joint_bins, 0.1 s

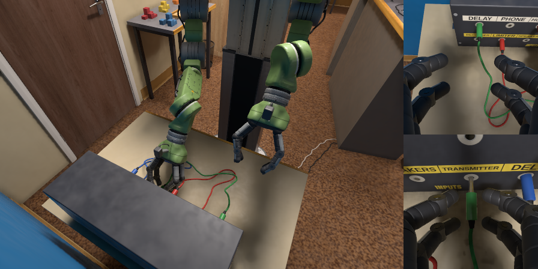R joints -25 7 18 69 142 68 -78, 639 -11 63, 66 0 -75, 0 -100 0, 25, tips 18 -20 147, 18 21 147, -18 21 146, -18 -21 146. L joints 5 -29 53 99 154 98 -124, 543 224 226, 66 0 -75, 0 -100 0, 50, tips 18 33 147, 18 -33 147, -18 -33 146, -18 33 147. Torso joints 801. Base. Camera 877 272 662, -59 -34 -73, -48 88 -2

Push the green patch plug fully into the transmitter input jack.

128 128 128 128 128 128 128 42 128 130 129 128 126 128 128 126 129 128 130 129 128 128 128 128 128 128 128 101 128 128 128 128 128 128 128 128 128 128 128 128 128 128 128 128
